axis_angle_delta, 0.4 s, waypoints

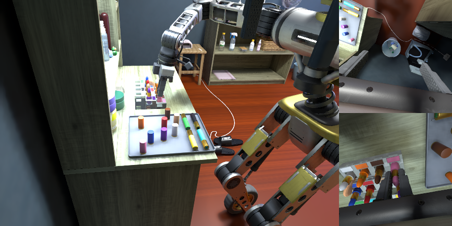R 438 -300 66, 17 -3 -98, 17 98 0, 15. L 460 241 407, 0 0 -100, 0 100 0, 110. Base. Camera 680 458 469, -30 -79 -53, -94 33 5

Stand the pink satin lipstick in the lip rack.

right position: 0.0 0.0 -1.0; rotation: 0.91 -0.30 0.29 0.1; gripper: 1.0
base: 0.0 0.0 0.0
